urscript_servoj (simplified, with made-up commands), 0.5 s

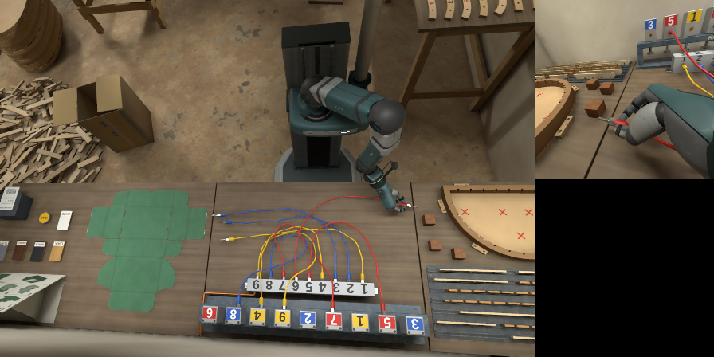R joints -40 54 135 -65 64, 398 332 45, 5 75 -66, 99 -11 -4, 1, tips 16 36 122, 16 60 124, 7 45 63. Torso joints 700. Base. Camera 811 -20 1388, -37 -14 -92, -2 99 -14
servoj([-0.6979, 0.9448, 2.3535, -1.1429, 1.1234])
rq_move(252)
set_thumb([0.016, 0.036, 0.122])
set_index([0.016, 0.060, 0.124])
set_middle([0.007, 0.045, 0.063])
set_torso([0.700])
set_base([0.000, 0.000, 0.0000])

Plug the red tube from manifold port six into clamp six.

servoj([-0.5311, 0.6188, 2.4941, -0.9229, 1.1759])
rq_move(254)
set_thumb([0.017, 0.040, 0.122])
set_index([0.017, 0.055, 0.123])
set_base([0.000, 0.000, -0.0003])
